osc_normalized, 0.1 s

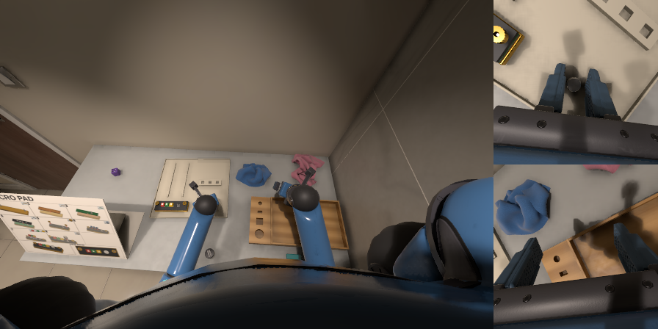R 384 -214 162, 49 -9 -87, -47 -86 -18, 94. L 435 131 31, 43 15 -89, 33 -95 0, 28. Base. Camera 99 -10 840, 53 -7 -84, -14 -99 0

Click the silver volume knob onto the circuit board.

[0.000, 0.000, 0.000, 0.000, 0.000, 0.000, -1.00, 0.000, 0.000, 0.000, 0.000, 0.000, 0.000, 0.99, 0.000, 0.000, 0.000]
